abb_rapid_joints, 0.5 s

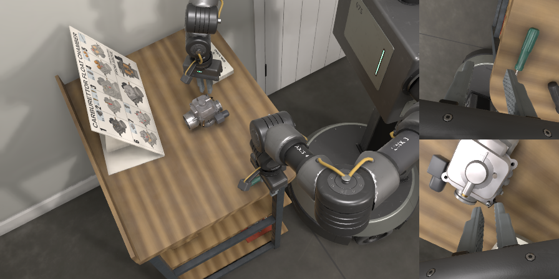R joints 109 21 -121 99 -60 13 -71, 549 -171 889, 4 6 -100, 85 -53 0, 16. L joints 107 30 -113 117 -71 7 8, 470 208 889, 0 0 -100, 22 -98 0, 40. Torso joints 671. Base. Camera 623 654 1989, -3 -50 -86, -96 26 -12
T_ROB_R: MoveAbsJ [109.3,21.5,-120.6,98.9,-60.4,13.0,-71.1], vmax, fine, tool0;
T_ROB_R: g_MoveTo 15.8;
T_ROB_L: MoveAbsJ [107.0,29.6,-112.7,116.7,-71.1,6.9,7.9], vmax, fine, tool0;
T_ROB_L: g_MoveTo 39.7;
Set_torso [671.3];
Set_base [0.0,0.0,0.0];

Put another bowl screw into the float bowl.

T_ROB_R: MoveAbsJ [111.3,21.7,-119.7,99.2,-61.8,14.8,-70.9], vmax, fine, tool0;
T_ROB_L: MoveAbsJ [107.0,29.6,-112.6,116.8,-71.1,6.8,7.9], vmax, fine, tool0;
